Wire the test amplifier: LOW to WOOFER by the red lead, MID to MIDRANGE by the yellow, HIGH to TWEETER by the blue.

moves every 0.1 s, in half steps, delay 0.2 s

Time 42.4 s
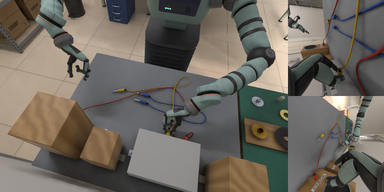C559 R442618342483575436598509484026t512513604i512565605m505537562e415579444 L529646299481570431596500472006t516474604i513449605m506462553e620608361

L511494525t498505500
L509496517502498501500m500501507
Lt498501500i499498500m500500506
hold
Lm500500503
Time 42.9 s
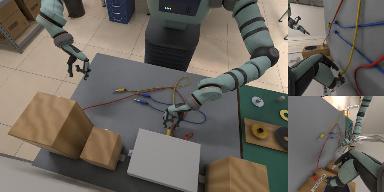C559 R442618343483575436598509484026t512513604i512565605m505537562e415579444 L531645303482571432597500475014t514479604i513442605m506464559e623608362

L501496503t499498500i500503500
L499496502t499496500i500505500
L498496499i500505500
Lt500496500i500505500
Lt500497500i500505500
Lt500497500i501506500
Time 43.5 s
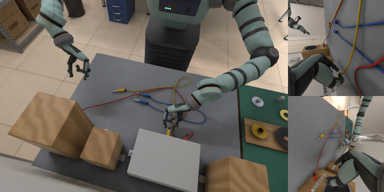C559 R442618343483575436598509484026t512513604i512565605m505537562e415579444 L530645303482571432597500475009t512476604i513446605m506464562e623608362

Lt500497500
Lt500497500
Lt500497500
Lt500499500i500503499
Lt501491497i502511496m500500499
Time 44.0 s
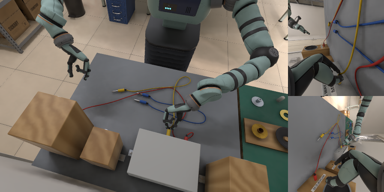C559 R442618343483575436598509484026t512513604i512565605m505537562e415579444 L530645303482571432597500474002t513472604i514452606m506464562e623608362

L500498496t502484494i503518492m500500497
L497498489i503517493
L498496485t501485494i502517492m500500497
L497498477m500500497
L498500473
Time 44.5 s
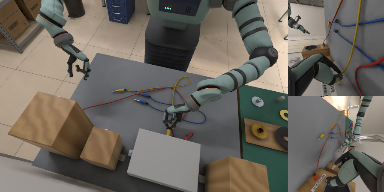C559 R442618343483575436598509484026t512513604i512565605m505537562e415579444 L530645302482571432597500474000t514469604i515456605m506464559e621607362

L499502474t499487495i501514493m500500497
L499504474t498488496i500514494
L498504480t499489496i501513494m500500497
Li502512495
Lt498491497i500511496
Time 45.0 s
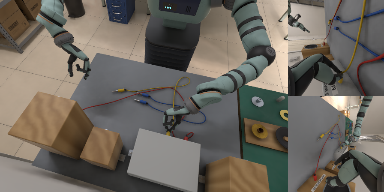C559 R442618343483575436598509484026t512513604i512565605m505537562e415579444 L529645299482571432597500474000t516468603i515457605m506463556e619607361

Lt497492497i499510496m500499499
Lt498494498i500508497
Lt498496499i500505498
L502502485
Lm500500501
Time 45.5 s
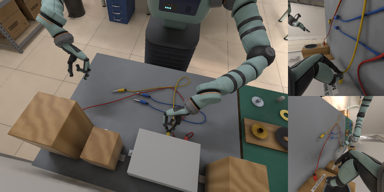C559 R442618343483575436598509484026t512513604i512565605m505537562e415579444 L528645299482571432597500474000t515469603i514457605m506463553e618607361

L503504483
L501504482
hold
hold
L506504494
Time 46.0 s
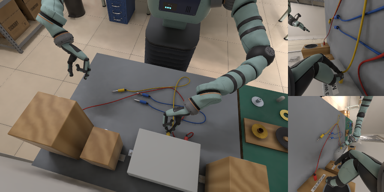C559 R442617343483575436598509484026t512513604i512565605m505537562e415579444 L528645298482571432597500474000t516470604i514458604m506463554e618607361

L508504502t497498500i500499500m500500502
L506504501t497504501i499492501m500500505
L505500503t498509501i499487501
L504488509t498510501i498487501m499500505
L500474523500502500500t499508500i499489500m499500502
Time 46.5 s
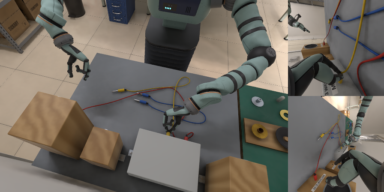C559 R441618342483575436598509484026t512513604i512565605m505537562e415579444 L529645299482571432597500474000t514470604i514454605m506463557e620607361

L486456555500508500500t500503500i500496500m500500502
L468444581500514500500i500499500
L453454593500530500500i500501500m500500501
L442470596500546500500m500500501
L433482593500554500500
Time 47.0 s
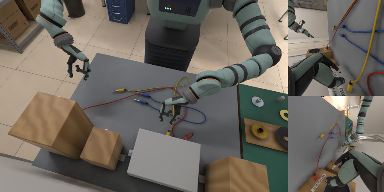C559 R442618343483575436598509484026t512513604i512565605m505537562e415579444 L524636312477571434594500466014t513479605i513442606m505463561e622603360

L428492592500558500500
L425500590502558501500m500501501
L422508586502558501500
L419520580500556500500
L422530572500554500500
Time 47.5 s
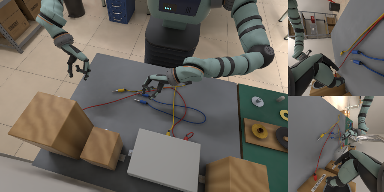C559 R442618343483575436598509484026t512513604i512565605m505537562e415579444 L503634337447571454566500425014t513479605i513443605m505463562e608606359

L434538551500552500500
L448542532499546502500
L469530516501530503500
L490516505500516500500
hold
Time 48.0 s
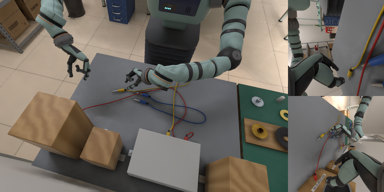C559 R441618343483575436598509484026t512513604i512565605m505537562e415579444 L484644352432571483524500403013t513479605i513443605m505464562e584612364

hold
hold
hold
L494504499
L486512496
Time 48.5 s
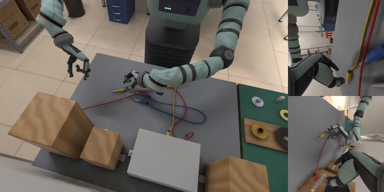C559 R442618343483575436598509484026t512513604i512565605m505537562e415579444 L484645352431571486520500402013t513479605i513443605m505464562e583612364

L487528499
L491540499
L497532501
L502516501
hold
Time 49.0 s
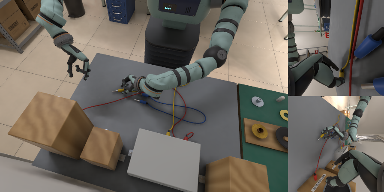C559 R441618343483575436598509484026t512513604i512565605m505537562e415579444 L480653351431571486520500402013t513479605i513443605m505464562e577615368

hold
hold
L502498501t500497500i500503500
L499498502t500495500i500505500
Lt500495500i500506500
Lt501495500i501506500
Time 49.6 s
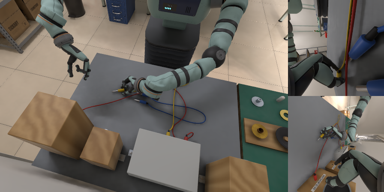C559 R442618343483575436598509484026t512513604i512565605m505537562e415579444 L480654351431571486520500402011t512477605i512444606m505464562e577615368

Lt501495500i501507500
L503496499t500495500i501508500
L505484499t500495500i501509499
L512468496t500497499i501507498
L537444485499496502500t501491497i502510496m500500498e541476475
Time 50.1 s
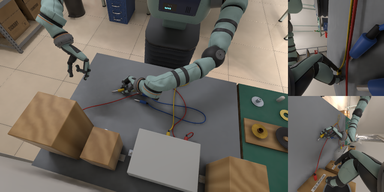C559 R441618343483575436598509484026t512513604i512565605m505537562e415579444 L480653351431571486520500402003t512472605i513449607m505464562e577614368

L565430469499490502500m500500497e572472466
L588436459500482500500t501489496e590480470
L599454452502476501500t501488496i501510497m500500497e599488478
L602464447502470501500t502487496i502512496m500500497
L602474447500468500500t502486495i502514495
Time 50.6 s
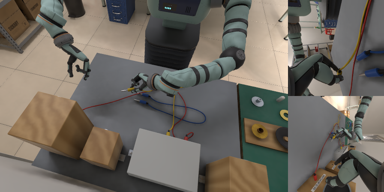C559 R442618343483575436598509484026t512513604i512565605m505537562e415578444 L498639341433571476533499406002t512472604i513450606m505464559e598609361

L602480447500470500500t503485495i503516494m500500497
L603486445500470500500t503483494i503518493
L604490444502470501500m500500497
L602494442502470501500i502517493e574488517
L601496441500468500500t501488496i500512495m500500498
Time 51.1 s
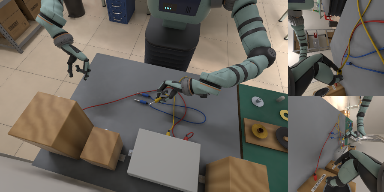C559 R442618343483575436598509484026t512513604i512565605m505537562e415579444 L526634325443571458559500419002t513471604i515450606m505464555e624607363

L601498441498468499500t502490497i500511496m500499498
L601502441500468500500t502492498i501508498m500499499
L599506440500468500500
L596510437500470500500i501509497
L595514436500470500500t500492498
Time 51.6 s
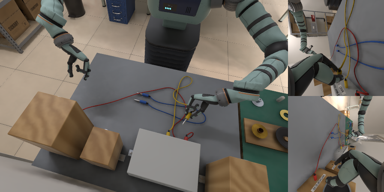C559 R442618343483575436598509484026t512513604i512565605m505537562e415579444 L554635308458571443581500441003t514471605i513450606m506463553e641605369

L591518434500468500500t500490497i501511496e515498509
L582524433498468499500t500488496i502512496
L564528440499470497500t501486495i503513495
L543530451499474497500t501485495i503515495
L521522468498482499500t501484494i502517494
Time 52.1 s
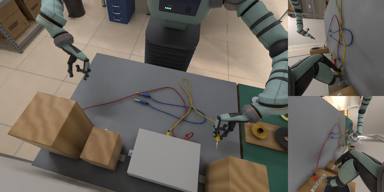C559 R442618343483575436598509484026t512513604i512565605m505537562e415579444 L577642289476571434594500466003t514471605i513450606m506463553e645606372

L504512486500490500500t501484494i502518493
L498504496t501486495i502515494
L498498499t501491497i502510496m500499499
Lt500493498i500509497
Lm500499500
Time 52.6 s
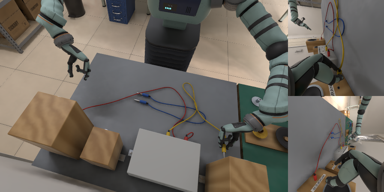C559 R442618343483575436598509484026t512513604i512565605m505537562e415579444 L580646284482571432597500474003t513471604i513450606m506462553e643607371

Lm500500501
hold
hold
hold
L499496502
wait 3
L500496493495504501500
L500498481492510502500
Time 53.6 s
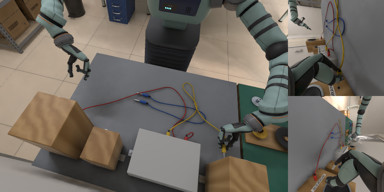C559 R442618342483575436598509484026t512513604i512565605m505537562e415579444 L580646284482571432597500474003t513472605i513450606m506462553e642607371

L496498479495508501500
L494496483
L496496488
L498496492
hold
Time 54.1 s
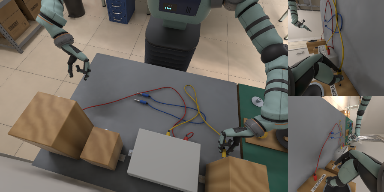C559 R442618342483575436598509484026t512513604i512565605m505537562e415579444 L579646279478568430595500469003t513472605i513450606m506462553e636609368

hold
hold
L499498497t500487496i502513496
L497496489t501483493i503517493
L497496486
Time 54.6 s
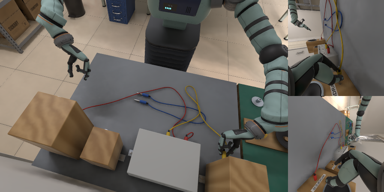C559 R442618343483575436598509484026t512513604i512565605m505537562e415579444 L578646277478568430595500470003t513471605i513450606m506462553e635609367

L496496484t501481493i504520492
L496496484t501478491i505523490
L497496489t501475489i505526488m500500499
L496496491t501472487i506529485
L497498489t502469484i507532482
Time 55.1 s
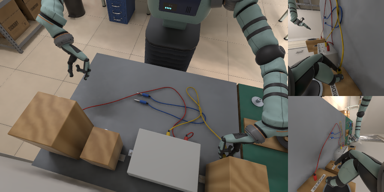C559 R442618343483575436598509484026t512513604i512565605m505537562e415579444 L578646274478569431595500469002t515470604i513450606m506462553e630608365

Lt502466481i507534479
hold
hold
L500498500t500482493i503519492
L501498505t500501500i499500500
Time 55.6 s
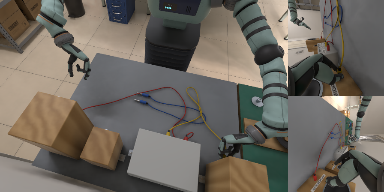C559 R442618343483575436598509484026t512513604i512565605m505537562e415579444 L578646274478569431595500469001t516470604i514451606m506462552e629608364

Li500499500
L501496503t500501500i500498500
L503494511500498500500t500501500i500498500
L505494522503494499500t500502500i500498500
L509494528504494500500t499507500i500493500m500501504
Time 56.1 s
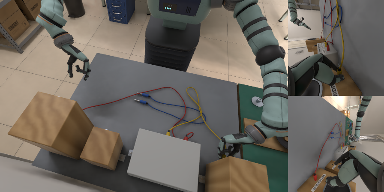C559 R442618342483575436598509484026t512513604i512565605m505537562e415579444 L578646275479569430595499470006t515473605i513448606m506462552e632608365

L508496530504494500500t498507500m500500504e529490510
L505498519503496499500t498505500m500503505e516490505
Li499499500m500501506e499498497
Lt499500500m500501505
Lm500499504
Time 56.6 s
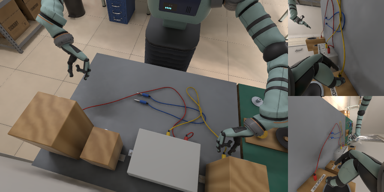C559 R442618343483575436598509484026t512513604i512565605m505537562e415579444 L579645280482571431597500475015t514480605i513441606m506464558e639607368

Lt499496500i500505499
L502494501t500494500i501508499
L500494500
L500496500t500495500i501505500
Lt499495500i500504500
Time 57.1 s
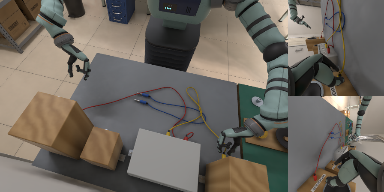C559 R442618343483575436598509484026t512513604i512565605m505537562e415579444 L579645279482571432597500474007t513475605i513448605m506463562e638607368

Lt500495500
Lt500496499i500504499
Lt501487495i502513495m500500498
Lt500496499i500504499m499500500
Lt501490497i502509497m500500498
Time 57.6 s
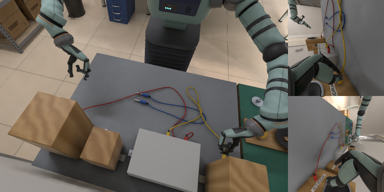C559 R442618343483575436598509484026t512513604i512565605m505537562e415579444 L579645279482571432597500474000t513469604i514453605m506463562e638607368

Lt501483493i503516493m500500497
L500496496
L497496489t501486495i502514494m500500497
L494496483t500488496i501512495m500500497
L494498475
L494500475t499490496i502510496m500500497
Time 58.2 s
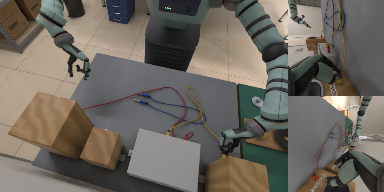C559 R442617343483575436598509484026t512513604i512565605m505537562e415579444 L579645278482571432597500474000t515467604i514453605m505463558e636607367

L495502478t499491497i502509497
L497500482t498492497i501508497m500500498
L498500487m500499498
Lt498493497i500507497
Lt498493498
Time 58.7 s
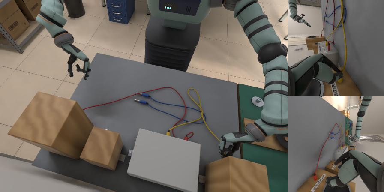C559 R442617343483575436598509484026t512513604i512565605m505537562e415579444 L578645275482571432597500474000t516467604i514454605m506463554e631607365

Lt498492497i501508497
L498500487t499488495i502512495
Lt499486494i502514494
R502500497502500501500t500503500i500497500
R509502496506502501500t500505500i500495500 L500500496t498494498i501506498m500500502
R520504494515504502500 L502500504t497509501i499492501m500501503
R542508492530508504500t500504500i500495500 L502502504t497519501i499482501m500503507
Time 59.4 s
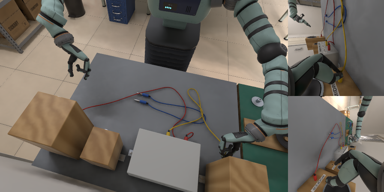C559 R442618343482576437598510483022t512515604i512563605m505537562e416579443 L578645275482571432597500474000t516467603i514454604m506462553e632607365

R562512490541516509500t500504500i500496500 L502498504t498521501i499479501m500501507
R572512489541526513500e533480415 L503486514500500500500i500483500
R573510490536534517500t500501500i500499500 L508472526t500507500i500494500m500499503
R575510492530540520500t501507499i501491498 L513448545t500502500
R574512489524544522500t500501500i500499500 L517428561
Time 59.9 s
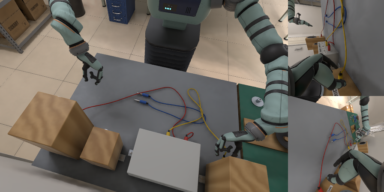C559 R457623340465589471592526471015t512520604i513558605m505537562e422575425 L579643277482571432597500475027t513487605i513433605m506463561e637606367

R574512489514548523500t501506499i501494499 L516418566t500499500i500501500
R573512490507550523500t500499501i500503501 L516416563e555446529
R572514489501552522500 L514424555
R571514491495552520500 L510438546
R571514491486550520500t500499500 L506460529
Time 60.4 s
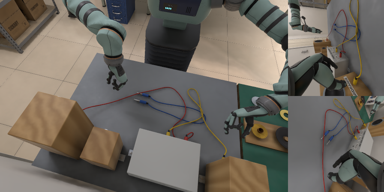C559 R476627338441581503563548440011t513523604i513555605m505537562e439569404 L583623293483571431597499475026t513487605i513434605m506463562e654593376

R571514491481548519500 L502478515
R568516492478548517500 L500488507
R568518492475546515500
R567522494470544515500
R563524496468542514500
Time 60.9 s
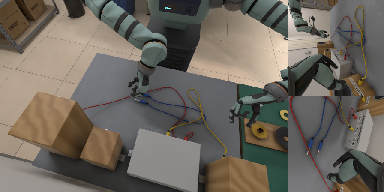C559 R495631335433572520520543412012t513522604i513556605m505537562e463565389 L584618297482571432597500475026t513487605i513434605m506463562e657590378

R558530497464540513500
R552538499462538512500
R531542502463534511500
R511538504467528508500
R500526504476520504500
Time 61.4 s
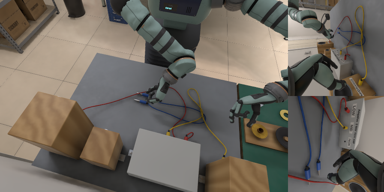C559 R510641334432570522481512403012t513522604i513556605m505537562e490569383 L584618297482571432597500474026t513487605i513434605m506463562e657590378

R497512505487510502500
R497502505495504501500
R498498503
hold
hold
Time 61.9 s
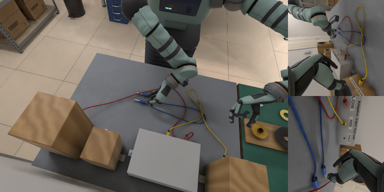C559 R510645334432570521471500404012t513522604i513556605m505537562e495572383 L584618297482571432597500474026t513487605i513434605m506463562e657590378

hold
hold
R495498504 L496496502
hold
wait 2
R491504504
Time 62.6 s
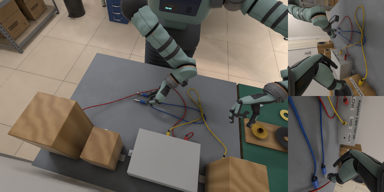C559 R509646334432570521471500404012t513522604i513556605m505537562e494572383 L584618297482571432597500474026t513487605i513434605m506463562e657590378

R484514504
R485528505
R491538504
R496530502
R498516503
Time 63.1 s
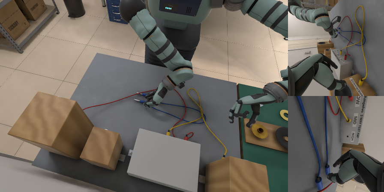C559 R507652334432570521471500404012t513522604i513556605m505537562e493576383 L584618297482571432597500474026t513487605i513434605m506463562e657590378

R498504503
Ri500501500
L498498503
hold
Rt500503500i500498500
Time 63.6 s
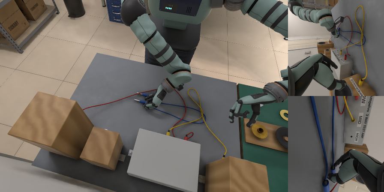C559 R507654334432570521471500404012t512522604i513557605m505537562e493578383 L584618297482571432597500474026t513487605i513434605m506463562e657590378

Rt500505500i500496500
R499498502
Rt500504500i500495500
Rt501504500i501494500
R500498504t501504500i501494500
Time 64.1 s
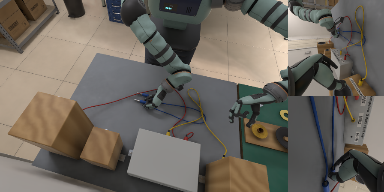C559 R507654334432570521471500404007t512526604i512555606m505537562e494578383 L584618297482571432597500474026t513487605i513434605m506463562e657590378

Rt500504500i501492499
R500494504i501491499
R500488504t501505498i502491497
R499476502500494500500t501512496i502488496m500500497
R502464501498486499500t501511496i501491496
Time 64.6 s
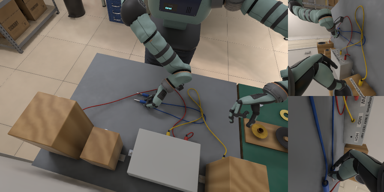C559 R507653334432570521471500404003t512527605i513550606m505537562e494577383 L584618297482571432597500474026t513487605i513434605m506463562e657590378

R504458500498472499500t501509497i501493497
R504458500500458500500i501493498m500500497
R507462497500452500500
R510466492500450500500t501507498m500500497
R514470488500448500500
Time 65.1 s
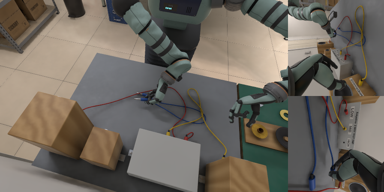C559 R508644333429570499501500400002t513529604i513551606m505537558e485568384 L584618297482571432597500474026t513487605i513434605m506463562e657590378

R515474483500448500500t501508498i501491497m500500497
R515482479500450500500t501510497i502489496e460494509
R513492475500450500500t501511496i502488495m500500498e463500508
R512498472501450498500t502513495i502487495m500501498
R508504472501448498500t502515495i502486495
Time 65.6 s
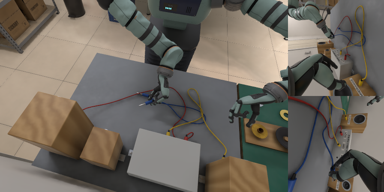C559 R513639326437570466548500412002t513529604i513550605m506537554e473565386 L584618297482571432597500474026t513487605i513434605m506463562e657590378

R503510472500448500500t502517494i503484494
R500514472500448500500t502516494
R498518473499450497500e469516509
R495518474499450497500e474518508
R492518479501452498500
